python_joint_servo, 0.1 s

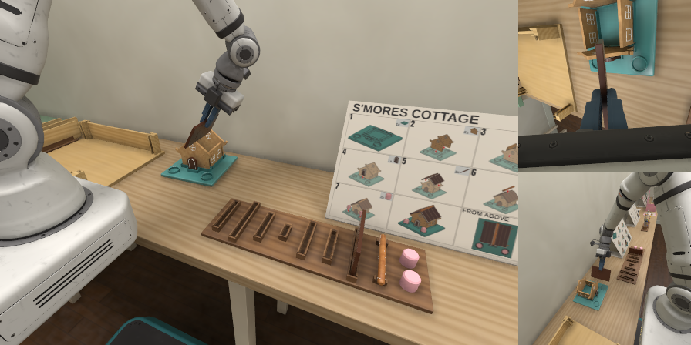R joints 28 25 118 33 59 -52, 457 -93 201, -2 53 -85, 3 -85 -53, 6. Torso joints 544. Camera -109 -502 448, 78 35 -52, 40 -92 -1
arm.servo_j([0.486, 0.432, 2.063, 0.570, 1.031, -0.914])
arm.gripper.move(0.006)
torso.move(0.544)

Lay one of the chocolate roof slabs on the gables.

arm.servo_j([0.414, 0.521, 1.988, 0.712, 1.116, -0.938])
